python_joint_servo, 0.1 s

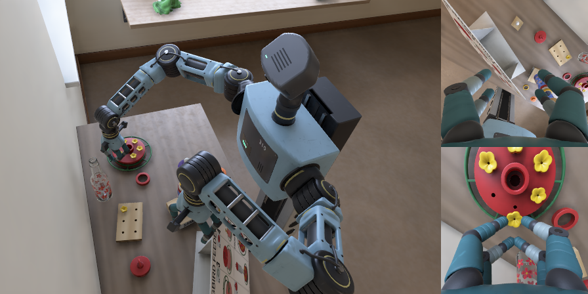R joints 85 58 -110 83 -89 66 72, 502 -366 76, 0 0 -100, -67 74 0, 18, tips 18 -17 130, 19 18 131, -19 5 127, -19 -6 127. L joints 125 50 -94 113 -60 102 7, 381 168 409, 0 0 -100, 52 -86 0, 72, tips 19 44 131, 19 -44 131, -19 -44 131, -19 44 131. Torso joints 694. Base. Camera 539 503 1162, -32 -55 -77, -91 40 10
right.servo_j([1.490, 1.019, -1.914, 1.441, -1.558, 1.156, 1.262])
right.gripper.move(0.018)
right.move_thumb(0.018, -0.017, 0.130)
right.move_index(0.019, 0.018, 0.131)
right.move_middle(-0.019, 0.005, 0.127)
right.move_ring(-0.019, -0.006, 0.127)
left.servo_j([2.175, 0.873, -1.634, 1.977, -1.052, 1.776, 0.118])
left.gripper.move(0.072)
left.move_thumb(0.019, 0.044, 0.131)
left.move_index(0.019, -0.044, 0.131)
left.move_middle(-0.019, -0.044, 0.131)
left.move_ring(-0.019, 0.044, 0.131)
torso.move(0.694)
base.move(0.000, 0.000, 0.000)

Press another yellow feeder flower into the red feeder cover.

right.servo_j([1.490, 1.018, -1.914, 1.444, -1.562, 1.155, 1.268])
right.gripper.move(0.004)
right.move_thumb(0.018, -0.002, 0.125)
right.move_index(0.019, -0.006, 0.120)
right.move_middle(-0.019, -0.005, 0.122)
right.move_ring(-0.019, 0.003, 0.121)
left.move_thumb(0.018, 0.044, 0.131)
